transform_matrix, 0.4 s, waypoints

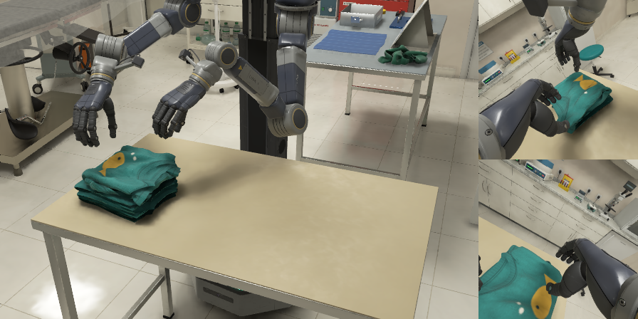R 689 -26 176, 11 21 -97, 98 13 14, 59, tips 15 10 124, 21 84 125, 4 84 125, -13 85 122, -28 87 109. L 561 79 170, 17 -21 -96, -96 18 -21, 48, tips 15 -15 125, 21 -78 125, 4 -79 125, -13 -79 121, -28 -81 109. Base. Camera 1521 868 729, -76 -45 -47, -51 86 -1
right matrix: -0.154 0.982 0.112 0.689 0.970 0.129 0.206 -0.026 0.188 0.140 -0.972 0.176; gripper: 0.059; thumb: 0.015 0.010 0.124; index: 0.021 0.084 0.125; middle: 0.004 0.084 0.125; ring: -0.013 0.085 0.122; little: -0.028 0.087 0.109
left matrix: -0.220 -0.960 0.170 0.561 -0.960 0.182 -0.213 0.079 0.174 -0.211 -0.962 0.170; gripper: 0.048; thumb: 0.015 -0.015 0.125; index: 0.021 -0.078 0.125; middle: 0.004 -0.079 0.125; ring: -0.013 -0.079 0.121; little: -0.028 -0.081 0.109
base: 0.000 0.000 0.000

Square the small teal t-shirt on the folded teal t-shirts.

right index: 0.021 0.083 0.125; ring: -0.013 0.084 0.122; little: -0.027 0.086 0.109
left matrix: -0.219 -0.963 0.157 0.563 -0.959 0.182 -0.216 0.085 0.179 -0.198 -0.964 0.183; gripper: 0.050; index: 0.021 -0.079 0.125; middle: 0.004 -0.080 0.125
